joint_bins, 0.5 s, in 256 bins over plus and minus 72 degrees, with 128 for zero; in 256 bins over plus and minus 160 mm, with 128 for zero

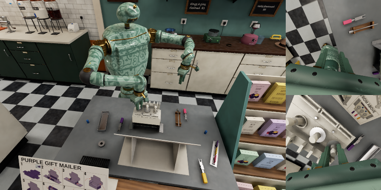R joints 88 42 -93 100 -127 100 20, 473 -202 184, 0 0 -100, 13 -99 0, 21. L joints 92 41 -89 97 123 -109 -74, 491 199 237, 0 -1 -100, 25 -97 0, 34. Torso joints 384. Base. Camera 1007 -582 858, -60 46 -66, 61 80 1

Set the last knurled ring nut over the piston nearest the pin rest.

139 127 114 128 139 117 28 49 128 128 128 128 128 128 128 79 128 128 128 128
